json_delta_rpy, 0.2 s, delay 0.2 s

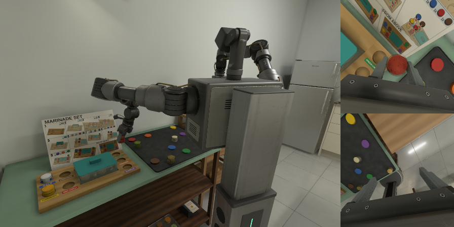R 561 -279 1179, 0 0 -100, 0 -100 0, 110. L 526 465 893, 26 35 -90, 81 -58 0, 49. Base. Camera -564 490 1402, 90 -31 -30, -31 -95 3

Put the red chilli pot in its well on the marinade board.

{"left": {"position": {"x": -26.4, "y": 39.8, "z": 5.3}, "rotation": {"roll": -0.2, "pitch": 0.2, "yaw": 5.4}, "grip": 0.33}}
